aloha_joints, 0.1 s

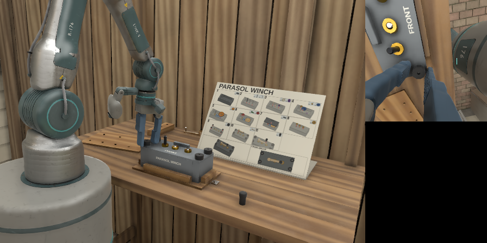R joints -2 9 140 3 34 -76, 341 15 97, -8 3 -100, -96 26 8, 36. Torso joints 169. Base. Camera -322 -802 465, 70 66 -27, 70 -72 4
[-0.026, 0.165, 2.450, 0.048, 0.600, -1.326, 0.40, 0.169, 0.000, 0.000, 0.000]

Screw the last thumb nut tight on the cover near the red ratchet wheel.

[-0.036, 0.165, 2.450, -0.034, 0.602, -1.744, 0.40, 0.169, 0.000, 0.000, 0.000]
